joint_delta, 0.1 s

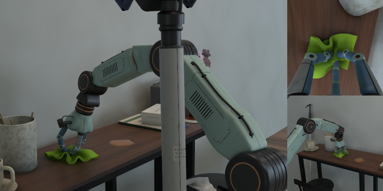R joints -38 37 72 9 49 16, 486 452 1017, 9 34 -94, 95 25 18, 8, tips 0 -11 143, 11 7 143, -9 8 142. Torso joints 269. Camera -1041 400 1539, 97 -12 -22, -13 -99 -1

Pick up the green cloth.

R502503503500498498492t500514492i479487485m519486486
